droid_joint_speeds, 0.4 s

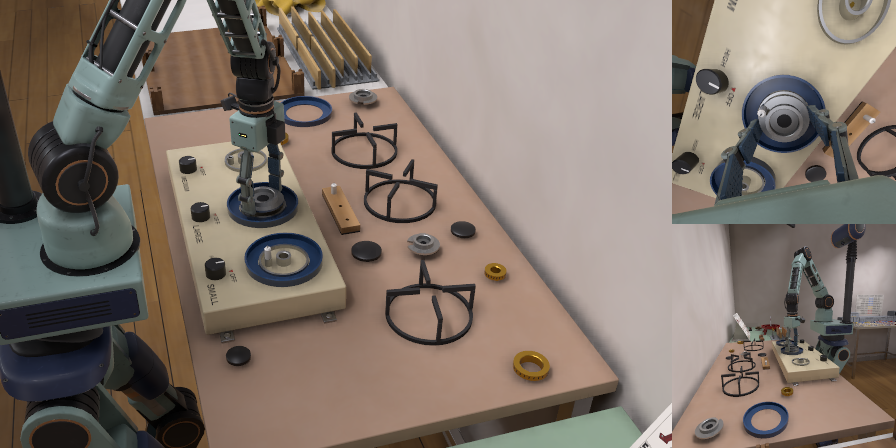R joints -13 30 29 123 -27 33 -73, 343 244 93, 0 -1 -100, 71 71 0, 80. Torso joints 398. Base. Camera 125 -1054 966, 22 78 -59, 96 -27 0

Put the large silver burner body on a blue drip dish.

[0.00, 0.00, 0.00, 0.00, 0.00, 0.00, 0.00, 0.32, 0.000, 0.000, 0.000, 0.000]
